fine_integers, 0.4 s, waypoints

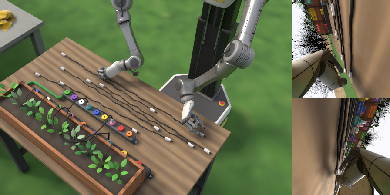R 608 -344 22, -2 -90 -44, 100 -1 -4, 9, tips 16 33 134, 16 69 136, 7 47 80, -11 43 71. L 609 323 39, -1 90 -44, -100 0 3, 10, tips 16 -32 134, 17 -69 135, 7 -47 81, -11 -44 71. Base. Camera 1484 635 1340, -52 -38 -77, -61 79 2
60833,-34448,2197,15354,15576,-9941,851,1562,3282,13428,1636,6854,13589,706,4652,7962,-1069,4329,7120,60857,32297,3949,-15274,15615,9877,960,1551,-3203,13409,1662,-6857,13525,669,-4708,8066,-1064,-4361,7115,0,0,0

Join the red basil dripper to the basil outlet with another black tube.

58994,-34255,1757,16075,15081,-10389,848,1531,3289,13429,1619,6834,13586,691,4670,7919,-1074,4342,7080,60673,32798,2016,-15360,15658,9845,992,1541,-3132,13498,1662,-6844,13474,658,-4683,8094,-1062,-4360,7124,15,-11,0
